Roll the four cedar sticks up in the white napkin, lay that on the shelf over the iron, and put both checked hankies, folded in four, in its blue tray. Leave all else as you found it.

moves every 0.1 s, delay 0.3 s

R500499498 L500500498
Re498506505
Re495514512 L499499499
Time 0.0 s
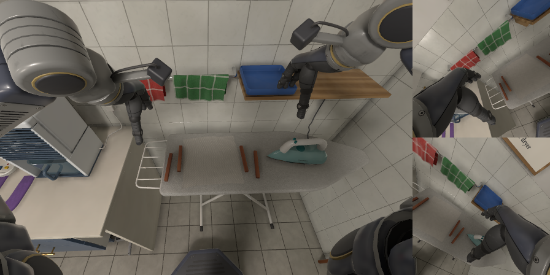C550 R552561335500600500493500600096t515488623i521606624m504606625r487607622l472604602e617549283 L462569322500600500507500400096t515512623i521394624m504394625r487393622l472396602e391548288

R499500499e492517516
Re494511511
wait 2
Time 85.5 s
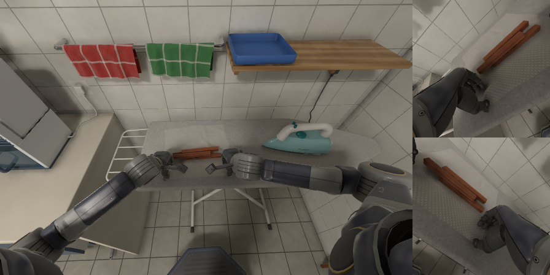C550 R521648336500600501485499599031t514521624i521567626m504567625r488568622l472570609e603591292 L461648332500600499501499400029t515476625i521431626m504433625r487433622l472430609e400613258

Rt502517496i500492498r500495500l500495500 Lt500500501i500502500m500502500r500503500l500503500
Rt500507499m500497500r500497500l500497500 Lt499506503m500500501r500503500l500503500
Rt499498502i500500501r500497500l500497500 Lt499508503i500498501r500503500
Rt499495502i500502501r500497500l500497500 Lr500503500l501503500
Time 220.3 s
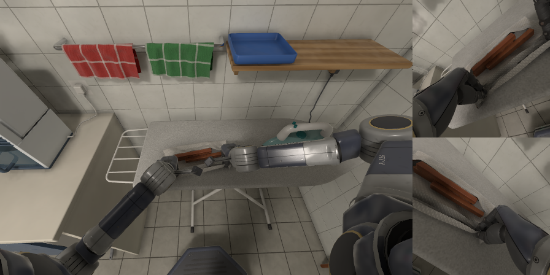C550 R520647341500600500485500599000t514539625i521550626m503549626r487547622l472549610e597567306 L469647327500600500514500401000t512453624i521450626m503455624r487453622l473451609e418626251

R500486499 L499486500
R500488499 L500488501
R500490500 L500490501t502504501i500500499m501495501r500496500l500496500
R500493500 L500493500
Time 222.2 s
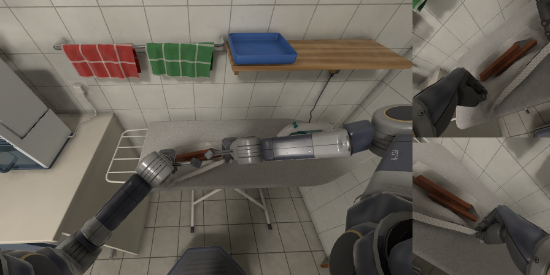C550 R520638341499600500485500599000t513540625i521550626m503549626r487547622l472549610e598560306 L469638328500600500514500401000t513460625i522452625m504449625r487449622l473447609e418624258

hold
Lt501497499i500499500m500501500
hold
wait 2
Lt501497499
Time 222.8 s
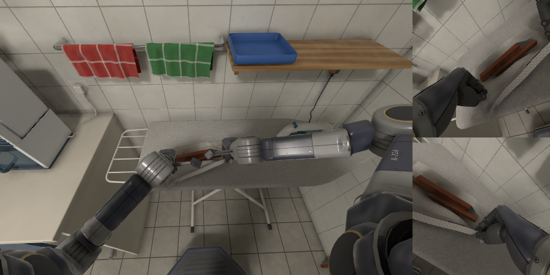C550 R520638341499600500485500599000t513540625i521550626m503549626r487547622l472549610e598560306 L469638328500600500514500401000t513459625i521450625m504449625r487449622l473447609e418624258

hold
hold
hold
hold
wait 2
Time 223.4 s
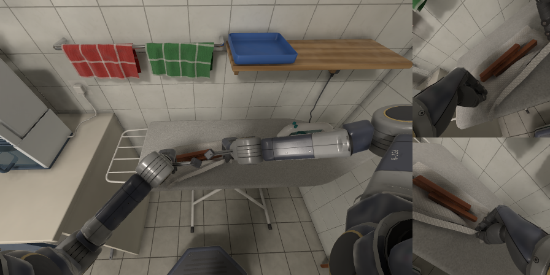C550 R520638341499600500485500599000t513540625i521550626m503549626r487547622l472549610e598560306 L469638328500600500514500401000t513460625i521452625m504450626r487449622l473447609e418624258

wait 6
Li501497501
Lt501497499
hold
hold
Li500499500
Lt501497499
hold
hold
hold
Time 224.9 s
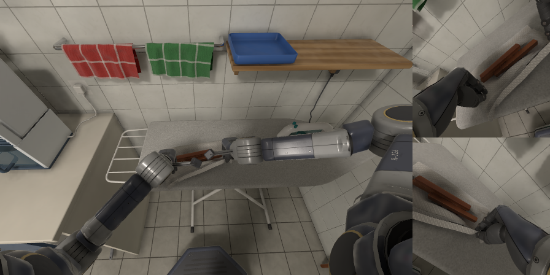C550 R520638341499600500485500599000t513540625i521550626m503549626r487547622l472549610e598560306 L469638328500600500514500401000t513459624i522451625m504450626r487449622l473447609e418624258

hold
hold
hold
hold
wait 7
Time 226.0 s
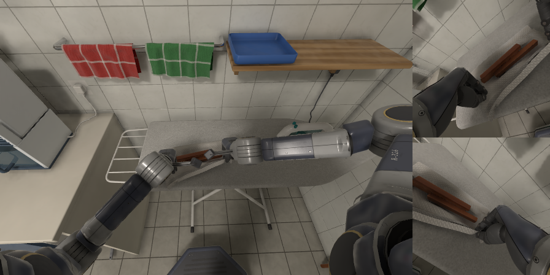C550 R520638341499600500485500599000t513540625i521550626m503549626r487547622l472549610e598560306 L469638328500600500514500401000t513460624i522452625m504450626r487449622l473447609e418624258

hold
hold
hold
hold
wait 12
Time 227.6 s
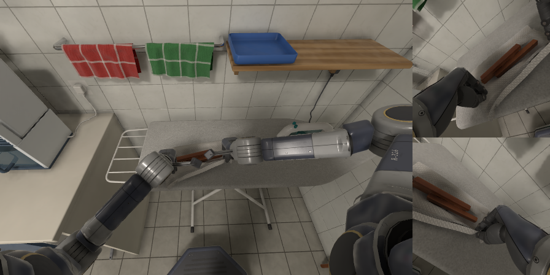C550 R520638341499600500485500599000t513540625i521550626m503549626r487547622l472549610e598560306 L469638328500600500514500401000t513460624i522452625m504450626r487449622l473447609e418624258

hold
hold
hold
hold
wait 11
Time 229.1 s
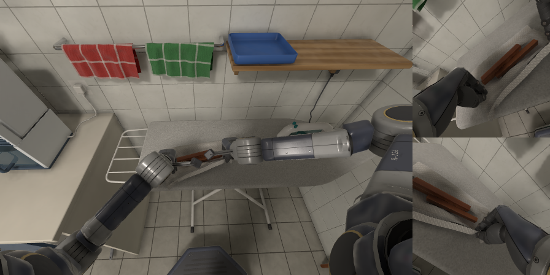C550 R520638341499600500485500599000t513540625i521550626m503549626r487547622l472549610e598560306 L469638328500600500514500401000t513460624i522452625m504450626r487449622l473447609e418624258

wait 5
Lt501497499
hold
hold
hold
Lt501496499
hold
hold
Lt501497499
hold
hold
Lt501496499
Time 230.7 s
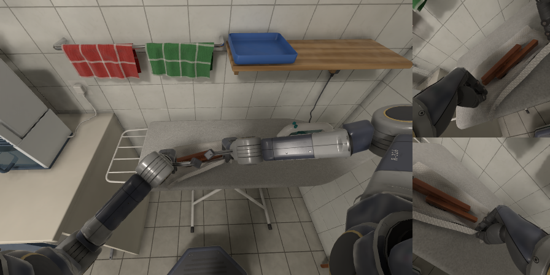C550 R520638341499600500485500599000t513540625i521550626m503549626r487547622l472549610e598560306 L469638328500600500514500401000t513460624i522452625m504450626r487449622l473447609e418624258

hold
hold
Lt501497499
hold
hold
Lt501496499
hold
hold
hold
Lt501497499
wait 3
Lt501496499
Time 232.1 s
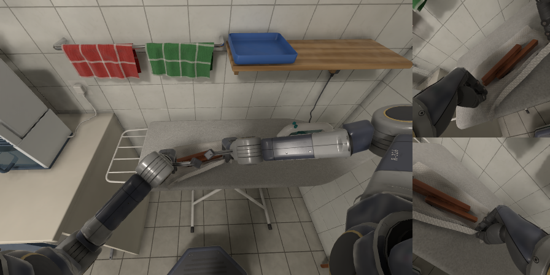C550 R520638341499600500485500599000t513540625i521550626m503549626r487547622l472549610e598560306 L469638328500600500514500401000t513460624i522452625m504450626r487449622l473447609e418624258

hold
R500500499 L499499500501500500500t501497499i501495501m500500499r500499500l499499500
R500503497 L497498502502499500500t501507501i502488503m500491501r500490501l498492501e496498500
R501506495 L495498504503498500500t501521501i501478503m499478501r500482501l498482501
R501507494 L493497505503498501500t501527500i501470501m500475501r500473500l500478500
R501508493 L492497506503498501500i500478499m501484499r500481499l501481499
R502509493 L492497507504498501500i499485498m501490499l502489499
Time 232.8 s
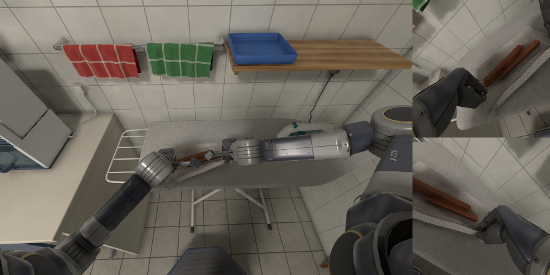C550 R520640340499600500485500599000t513540625i521550626m503549626r487547622l472549610e598561306 L468638329500600502515502401002t513463625i522447626m503445626r487444622l471442610e417624258

R502508493 L493497507504499501500i499495498r500497499l501494499
R501507494 L494497505504499500500t501501500
R500506495 L494497504503498500500t501500500
Lt501499500i499501499
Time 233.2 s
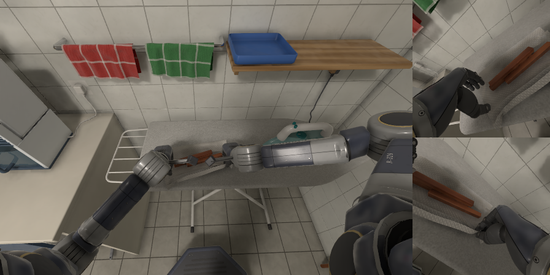C550 R521644338499600500485500599000t513540625i521550626m503549626r487547622l472549610e599564305 L464637332498600507518507402050t514486624i522420627m504423625r487421622l472420610e416623257

hold
hold
R501499498t505530486i498483492m501492495r500501500l500501500 L499500501501500500500
R501500497t503514493i500497498m500503498r500509501l498508501 L499500503
R501500496t502489499i500517501m500518500r497528503l498521501 L498500503502500501500
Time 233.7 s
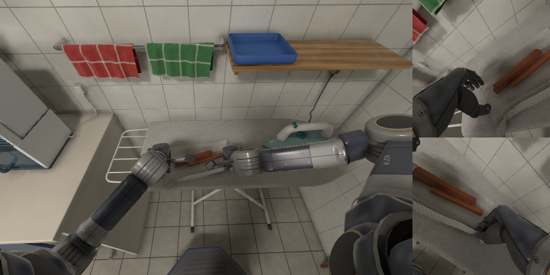C550 R521646336499600500485500599000t513540625i521550626m503549626r487547622l472549610e599566305 L463636334498599510520510403050t515486624i521421625m504421625r487420621l472418609e416623256

R501499496t501474500i500527500m500528501r499527500l500528500 L498500504
R501499497t501470501i499527499m501524500r501517499 L498500504502499500500
R501499497t500482500i499515499r502508498l501511499 L498500505502499500500
Rr501506499l502505499 L498501505502499500500
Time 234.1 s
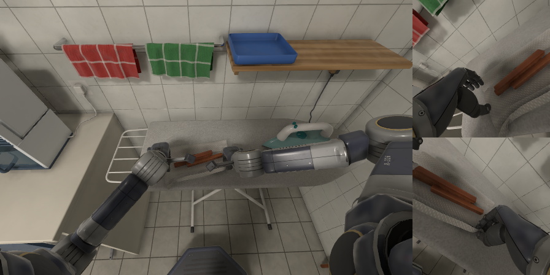C550 R521646335499600500485500599007t515538623i522559626m503560625r486565624l470563611e599566305 L462637336497599512520513403050t515486624i521421625m504421625r487420621l472418609e416623256

R500500498t500499500m500501500l501503499 L498500505503499501500
R500499498t500501500 L497500505503499501500
Rt500501500 L497500506503499500500
R501498498 L498501506e497498502
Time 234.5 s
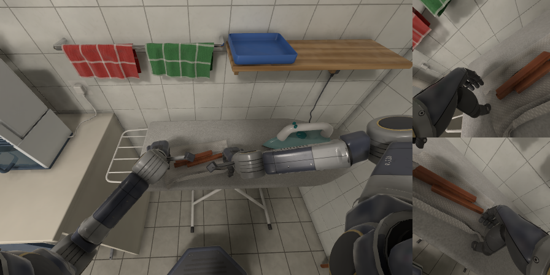C550 R522646335499600500485500599051t515514624i521580625m504579625r487578622l472580610e600566304 L461637338496599515521515403050t515486624i521421625m504421625r487420621l472418609e416623256

R501497498 L497501505502499501500e497497503
R501497499 L497500505503499501500
R500496499e501501499 L498500506
R500494499 L498501505502500500500
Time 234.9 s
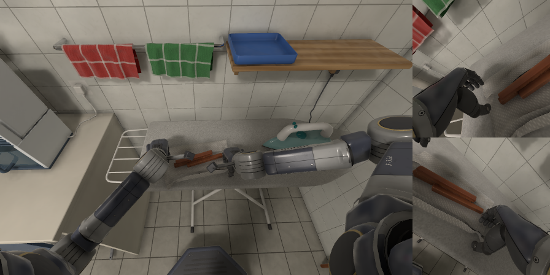C550 R522645334499600500485500599050t515514624i521580625m504579625r487580622l472582609e600565304 L460637342495598518522519404050t515486624i521421625m504421625r487420621l472418609e415623256

R500493499 L498500505503500501500
R500491499 L498500504503499501500
R500489500 L498500504502499500500
R500486501 L498500504
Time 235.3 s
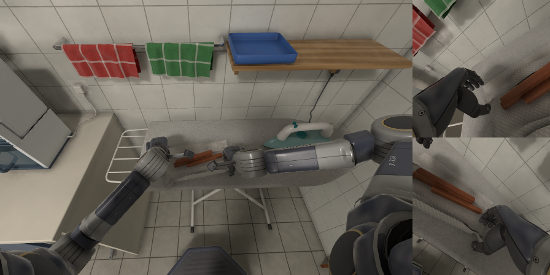C550 R522643334500600500485500599050t515514624i521580625m504579625r487580622l472582609e601565304 L459637345494597522523523405050t515486624i521421625m504421625r487420621l472418609e415623257

R500486501 L498500503501500500500
R500491500 L499500501
L500500499501499500500
L500499499
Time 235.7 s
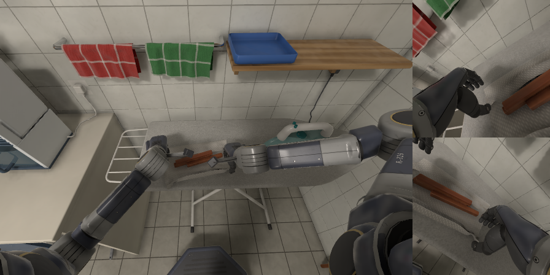C550 R522638335499600500485500599050t515514624i521580625m504579625r487580622l472582609e601561304 L458638347494597524523525406050t515486624i521421625m504421625r487420621l472418609e415623257

hold
R499499501
R499497508501500500500
R499496514
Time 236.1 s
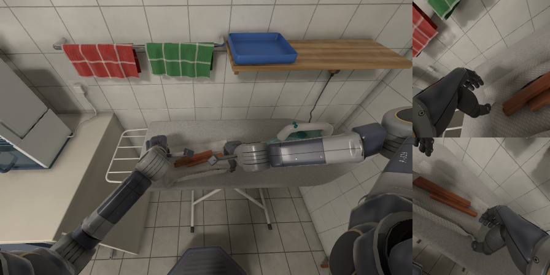C550 R522636335499600500485500599050t515514624i521580625m504579625r487580622l472582609e601559303 L458638347493597525524526407050t515486624i521421625m504421625r487420621l472418609e415623257

R499495516502500500500
R498495516502499500500
R499497516502499500500
R499498515502499500500
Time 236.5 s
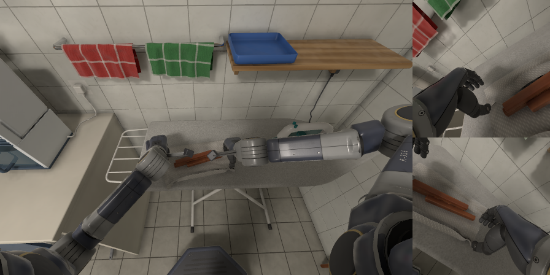C550 R522635339499600501485499599050t515514624i521580625m504579625r487580622l472582609e601558304 L458638347493597525524526407050t515486624i521421625m504421625r487420621l472418609e415623257

R499498514502500500500
R499498513502500501500
R499499513503499501500
R499500512503499500500
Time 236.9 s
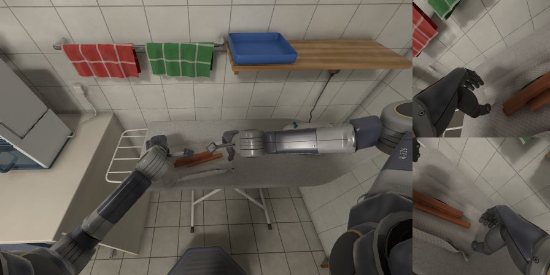C550 R521634347500600503484496599050t515514624i521580625m504579625r487580622l472582609e599557305 L458638347493597525524526407050t515486624i521421625m504421625r487420621l472418609e415623257

R499501511503500500500
R498502511503500501500
R498503511503500501500
R498504510503499500500
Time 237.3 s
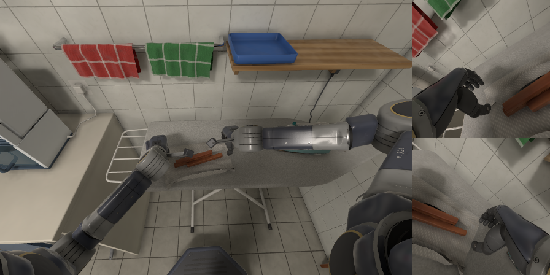C550 R521634353499600507483493598050t515514624i521580625m504579625r487580622l472582609e598557306 L458638347493597525524526407050t515486624i521421625m504421625r487420621l472418609e415623257

R499505510503499500500
R498506509503500501500
R498506509503500501500
R498506508
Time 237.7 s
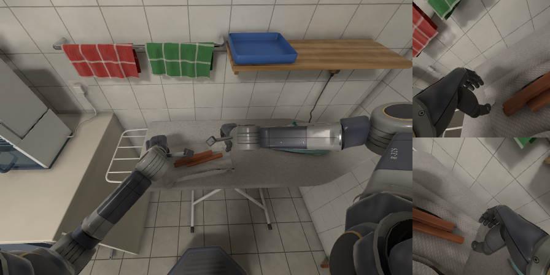C550 R520636359498599511482488598050t515514624i521580625m504579625r487580622l472582609e597559307 L458638347493597525524526407050t515486624i521421625m504421625r487420621l472418609e415623257

R499504504501500500500
R500501500501500500500
hold
hold
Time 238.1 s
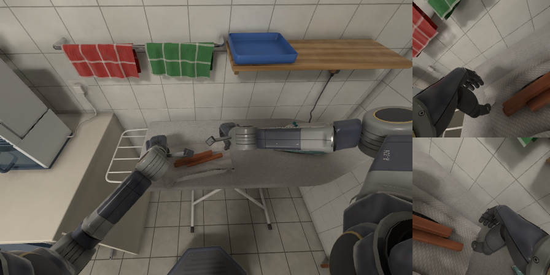C550 R519639363497599514482485597050t515514624i521580625m504579625r487580622l472582609e596563307 L458638347493597525524526407050t515486624i521421625m504421625r487420621l472418609e415623257

R500504499 L501505499
R500509499 L501511499
R501510499 L501512499
R501509499 L501510499
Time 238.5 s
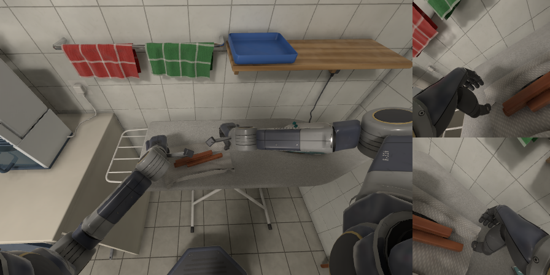C550 R519639363497599515482485597050t515514624i521580625m504579625r487580622l472582609e596563307 L458638347493597525524526407050t515486624i521421625m504421625r487420621l472418609e415623257

R500508499 L501508499
R500506499 L501507498e499498499
R500505499e500508499 L500505499e498498500
R500504499 L499504499
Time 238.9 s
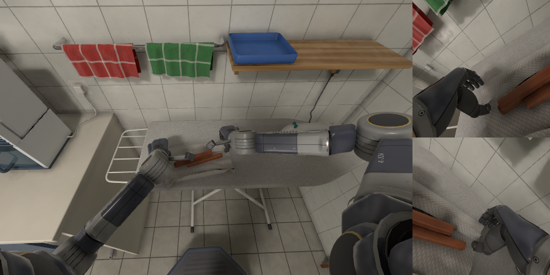C550 R520644363497599515482485597050t515514624i521580625m504579625r487580622l472582609e596566307 L458643347493597525524526407050t515486624i521421625m504421625r487420621l472418609e416624254

R500502499 L500503499
R500501499 L500502499
R499501501 L499500501
R499500504 L499500504
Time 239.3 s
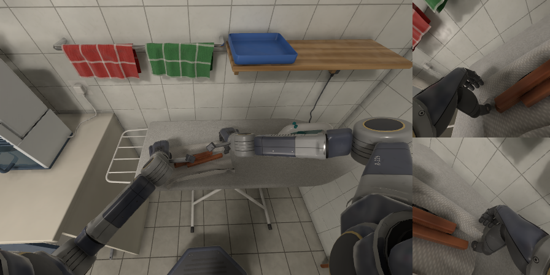C550 R520646363497599515482485597050t515514624i521580625m504579625r487580622l472582609e596569307 L458646347493597525524526406050t515486624i521421625m504421625r487420621l472418609e416624253

R499500506 L498500506
R498500507 L498500506
R498500506 L498500506
R499500506 L499500506t500499500
